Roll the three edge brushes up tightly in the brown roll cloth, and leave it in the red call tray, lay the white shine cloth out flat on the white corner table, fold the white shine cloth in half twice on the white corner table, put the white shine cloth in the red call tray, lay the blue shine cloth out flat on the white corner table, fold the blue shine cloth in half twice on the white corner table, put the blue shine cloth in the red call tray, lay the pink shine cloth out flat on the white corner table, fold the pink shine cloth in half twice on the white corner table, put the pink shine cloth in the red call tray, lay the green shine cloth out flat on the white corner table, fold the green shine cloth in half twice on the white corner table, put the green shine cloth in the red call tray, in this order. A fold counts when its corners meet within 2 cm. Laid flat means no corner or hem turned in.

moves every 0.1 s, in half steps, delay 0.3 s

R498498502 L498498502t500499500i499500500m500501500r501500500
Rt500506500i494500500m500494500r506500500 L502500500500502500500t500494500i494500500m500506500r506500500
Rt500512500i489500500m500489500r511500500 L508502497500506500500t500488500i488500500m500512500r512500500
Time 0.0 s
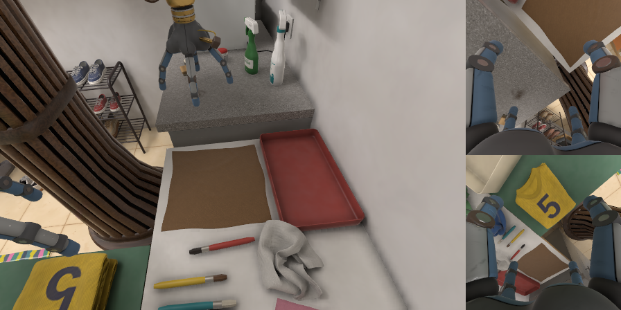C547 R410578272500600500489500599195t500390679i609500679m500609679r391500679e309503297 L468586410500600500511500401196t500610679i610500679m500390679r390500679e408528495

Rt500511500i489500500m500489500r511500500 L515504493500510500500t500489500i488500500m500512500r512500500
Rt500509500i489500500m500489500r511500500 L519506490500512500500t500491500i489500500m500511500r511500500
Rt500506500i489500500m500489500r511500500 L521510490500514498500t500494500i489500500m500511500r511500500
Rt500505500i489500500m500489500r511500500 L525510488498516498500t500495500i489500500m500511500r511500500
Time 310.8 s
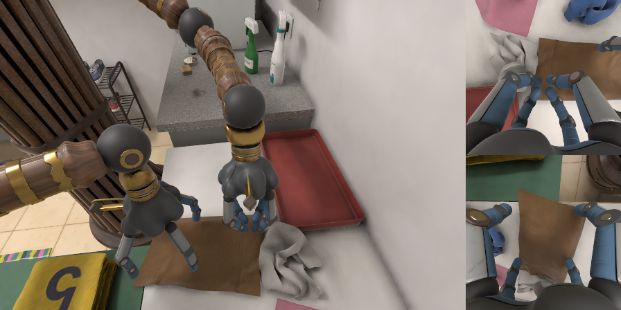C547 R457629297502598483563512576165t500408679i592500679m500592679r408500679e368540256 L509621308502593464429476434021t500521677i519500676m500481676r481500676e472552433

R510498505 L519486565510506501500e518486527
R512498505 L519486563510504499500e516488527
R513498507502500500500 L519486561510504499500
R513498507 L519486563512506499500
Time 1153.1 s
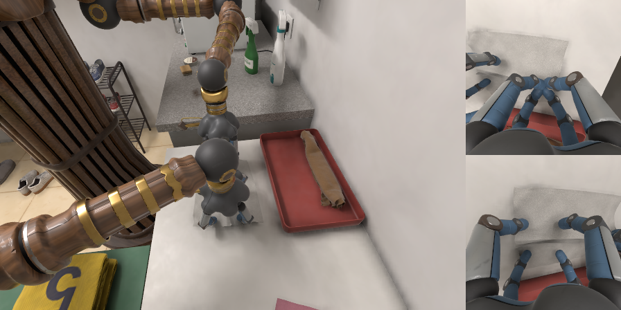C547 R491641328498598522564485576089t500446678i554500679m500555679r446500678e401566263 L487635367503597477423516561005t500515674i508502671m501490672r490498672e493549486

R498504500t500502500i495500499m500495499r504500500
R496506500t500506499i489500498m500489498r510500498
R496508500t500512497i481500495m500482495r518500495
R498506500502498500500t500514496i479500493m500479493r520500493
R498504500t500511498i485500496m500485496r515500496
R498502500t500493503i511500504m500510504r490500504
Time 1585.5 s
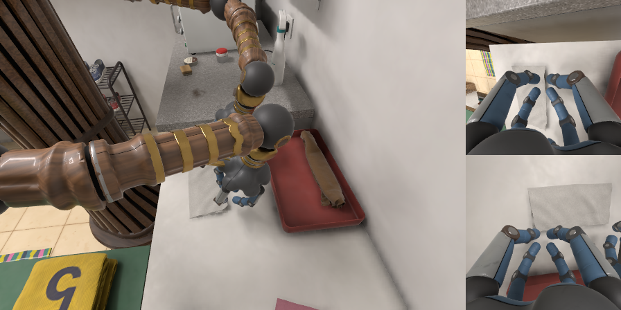C547 R495628330468594511563513577027t500477679i523500679m500523679r477500679e423541281 L489628379465592514563512577026t500522679i523500679m500477679r478500679e492544469

hold
hold
R496498500 L496498500
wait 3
R496498502500500498500t500495500i506500500m500505500r495500500 L488498503498502494500t500503500i503500500m500497500r497500500
R496498502498500496500t500489500i511500500m500511500r489500500 L476498502497504488500
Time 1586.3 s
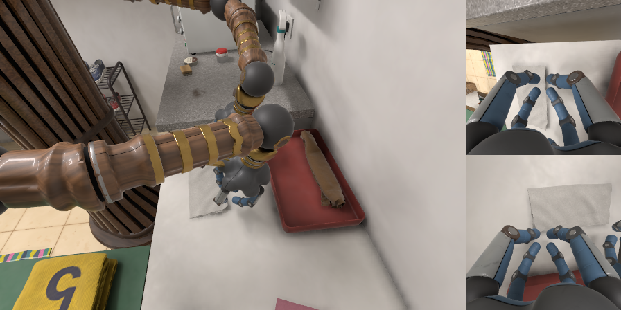C547 R495628330468594511563513577027t500477679i523500679m500523679r477500679e423541281 L489628379464592514563512577026t500522679i523500679m500477679r478500679e492544469

R494498504498498494500t500488500i512500500m500512500r488500500 L466498505497504486500r497500500e503488508
R492498505499498492500e493494493 L460498505497504484500t500501500
R490500503499498492500t500497500 L456498504494506480500
R490500503497498492500 L450498502494506476500
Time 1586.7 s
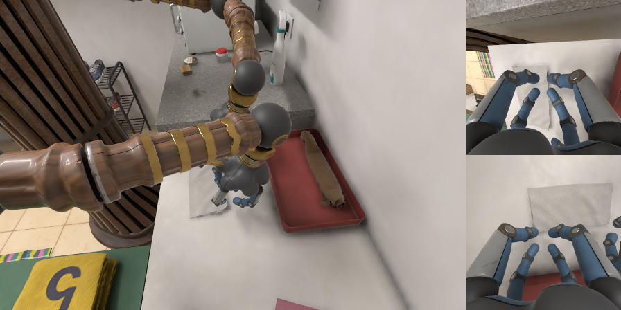C547 R494628331470595509562512577044t500467679i531500679m500531678r469500679e422541280 L485628379471595513565509575031t500525679i525500679m500475679r475500679e492542471

R490500505497498492500 L446500504494506476500
R490498505497498492500 L444500504494508476500
R491500507497498492500 L444500502494508476500e503482488
R491500507497500492500t500498500i503500500m500502500r497500500 L444500500494508476500
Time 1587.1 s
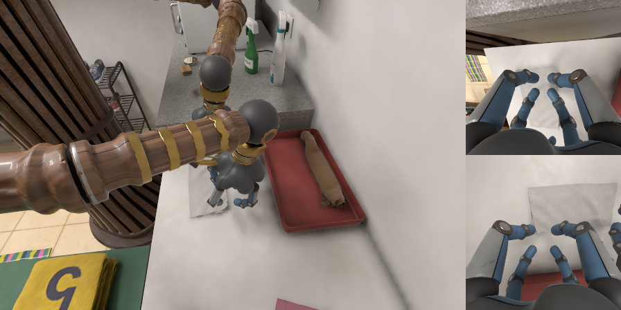C547 R493629331476597508562509578052t500464679i535500679m500536679r465500679e419540277 L475629379488599510570501572032t500525679i526500679m500474679r474500679e492539474

R489500507498500494500t500492500i508500500m500508500r492500500 L446500500494508476500
R489500509500498494500t500487500i513500500m500513500r487500500 L448500500494506476500t500503500i502500500m500497500r498500500
R487500513500498494500t500484500i517500500m500517500r483500500 L452500498496506478500t500505500i505500500m500495500r495500500
R483500515498498494500t500483500i518500500m500518500r482500500 L452502496496506478500
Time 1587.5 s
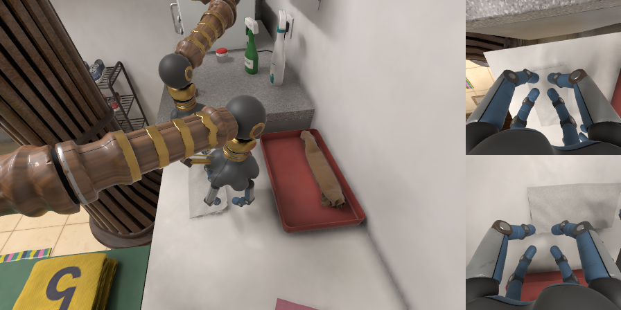C547 R491629332481598506562507578057t500462679i538500679m500538679r462500679e417539274 L464629379508600506573490568032t500525679i526500679m500474679r474500679e493536470

R481500518498498494500t500484500i518500500m500518500r482500500 L449502494496506478500
R482500522500498494500m500512500 L447502492494506478500
R480502524500500494500e496498496 L449502490494508478500e488504431
R478502526498500494500 L449504488494508476500e486504423
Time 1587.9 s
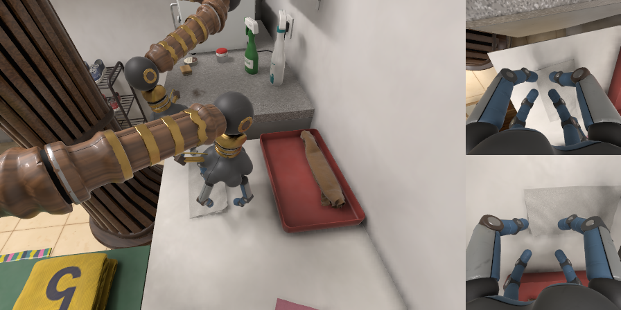C547 R488630335486599504561505579098t500441679i558500679m500558679r442500679e415540272 L454629378525597502573480565041t500530679i530500679m500470679r470500679e492536460

R478502526498498494500 L451504488496506476500
R478502528498498494500 L453504488496506478500
R478502528498498494500 L455504486494506480500
R478502528500498494500 L457506487494506480500
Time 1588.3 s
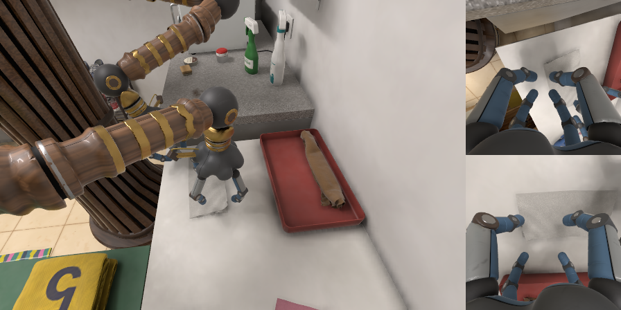C547 R484630340491600503560504580109t500436679i565500679m500564679r435500679e414539271 L444630375541591496572470562041t500530679i531500679m500470679r469500679e489538443

R478502528500498494500 L461506487496506480500e465498415
R480504528 L465506487497506482500t500502500i502500500m500498500r498500500e463472409
R480504526498500496500 L467506487497504482500e459468409
R482504526498500494500 L471506488497504482500t500502500e455474415
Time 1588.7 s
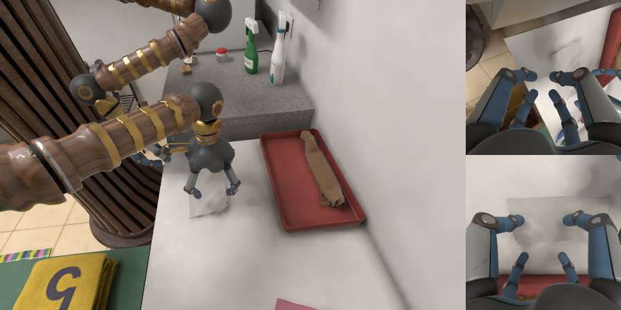C547 R480631346495600501559502580109t500436679i565500679m500564679r435500679e413540271 L435631371554584491570461560041t500530679i531500679m500469679r469500679e483540425

R484504523 L471508488497504484500e452492428
R486504521500498498500 L471510486497504484500e450492430
R487506519500498498500 L475512486497506484500e446486430
R489506515500500498500 L477512484497506486500e449500444
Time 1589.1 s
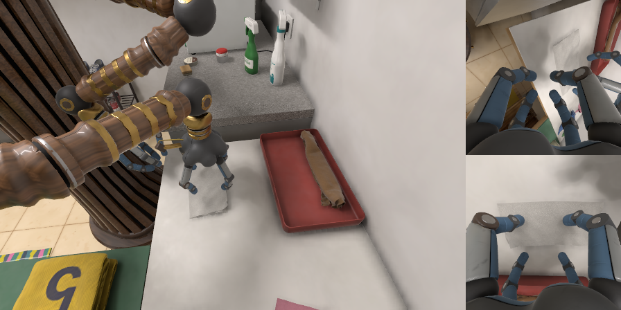C547 R476632351498600500559501580109t500436679i565500679m500564679r435500679e413541271 L429633367564575487566454559045t500533679i532500679m500468679r468500679e472536406

R491506511500500498500 L479512484497504488500e461518463
R495510508t500497500i502500500m500502500r498500500 L481514485497502490500e466522471
R498514504 L489514485497502492500
R498520502t500498500m500502500 L493516485500502494500
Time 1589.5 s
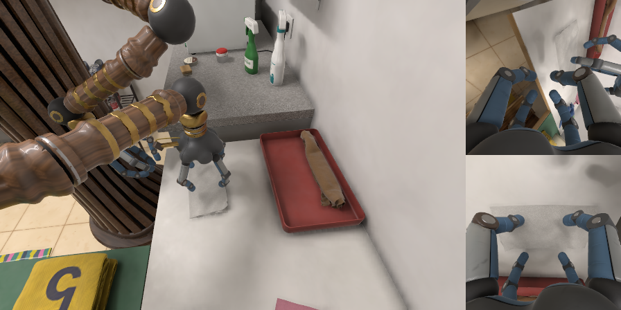C547 R474634353500600500559500581109t500436679i565500679m500564679r435500679e413542272 L424636363572567482563448557046t500533679i533500679m500468679r468500679e461537393

R498524502 L497516482
R498522502 L503518482
R500516502 L504518480
R500510502 L505518482
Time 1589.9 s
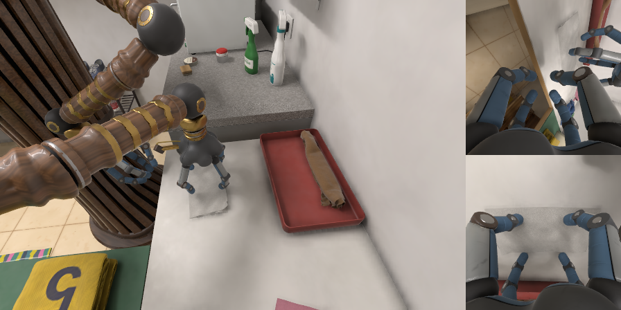C547 R474639354500600500559500581113t500433679i566500679m500566679r434500679e413545273 L423639359575564481561445557046t500533679i533500679m500468679r468500679e456540389

R498508502 L503514486
R498506502 L501510490
R498504502 L500506496
R498502502
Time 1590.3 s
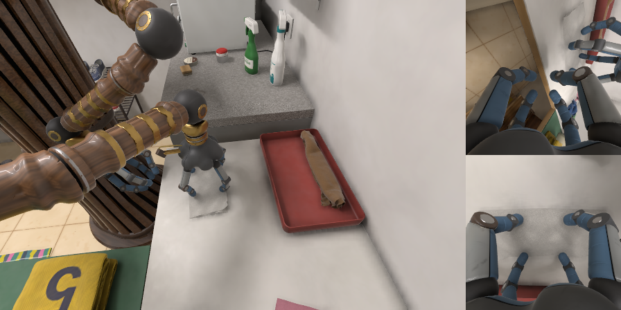C547 R474642354500600500559500581113t500433679i566500679m500566679r434500679e413547273 L424643355575564481561445557046t500533679i533500679m500468679r468500679e455542388

R500502502e504496502
R500504502
hold
hold
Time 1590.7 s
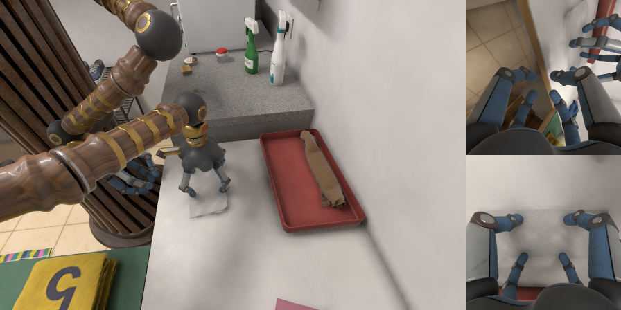C547 R474643354500600500559500581113t500433679i566500679m500566679r434500679e413547273 L424644354575564481561445557046t500533679i533500679m500468679r468500679e455542388

hold
Rm499501501
hold
L500498502
Rr499501500
Rt500500499
Rm499502500
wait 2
R498502502498490500500t500500501m499502501
R498502500498478500500
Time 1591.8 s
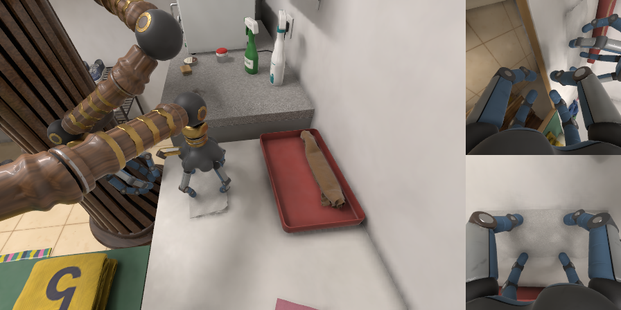C547 R474643354500600501559499581113t500433678i567500679m500566679r433500679e413547273 L424644354574564481561445557046t500533679i533500679m500468679r468500679e455542388

R498504500498472500500i501499500r499500500
R498504500498472500500
R498504500498474502500m501501500
R498504500498474502500m502500500
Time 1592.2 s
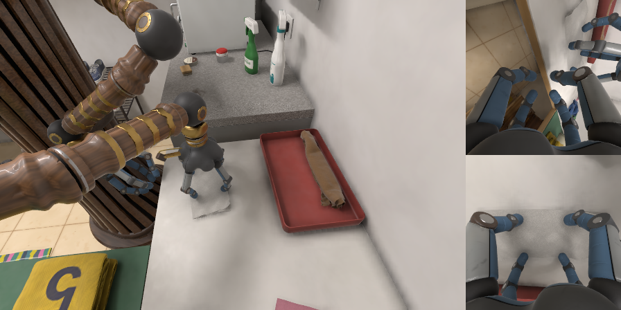C547 R474643353501600501547499588115t500433679i567501679m498567679r433500679e413546273 L424644354574564481561445557046t500533679i533500679m500468679r468500679e455542388

R498504500498472500500r501500500
R496502500498472500500e506490504
R498502500498474500500i500499500m502500500
R498504500498474500500t500500499
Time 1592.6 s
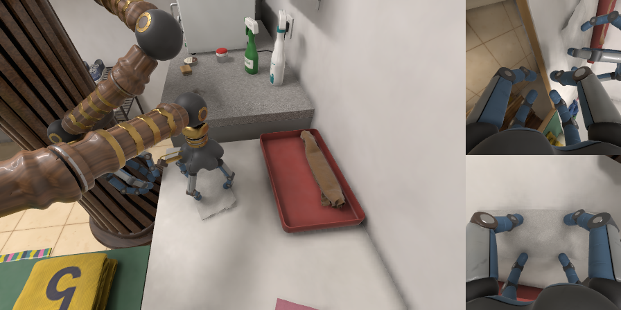C547 R474643353500600501529499596114t500433679i567500679m499567679r433500679e414544273 L424644354574564481561445557046t500533679i533500679m500468679r468500679e455542388

R494504498498472502500m502500501
R490502499498472502500e504488500
R488502499498474500500m502500501e502488498
R488504499498474500500e500492498
